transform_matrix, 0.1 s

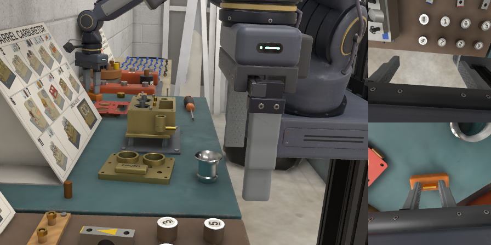R 593 -416 816, 0 0 -100, 80 -59 1, 32. L 260 587 989, 0 0 -100, 0 -100 0, 110. Base. Camera 331 936 1128, -4 -95 -30, -100 3 5
right matrix: 0.594 0.804 0.003 0.593 0.804 -0.594 -0.005 -0.416 -0.002 0.005 -1.000 0.816; gripper: 0.032
left matrix: 1.000 0.000 -0.002 0.260 0.000 -1.000 0.000 0.587 -0.002 0.000 -1.000 0.989; gripper: 0.110
base: 0.000 0.000 0.000

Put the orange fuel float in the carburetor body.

right matrix: 0.594 0.804 -0.001 0.594 0.804 -0.594 -0.004 -0.416 -0.003 0.002 -1.000 0.817; gripper: 0.026
left matrix: 1.000 0.000 -0.002 0.260 0.000 -1.000 0.000 0.586 -0.002 0.000 -1.000 0.989
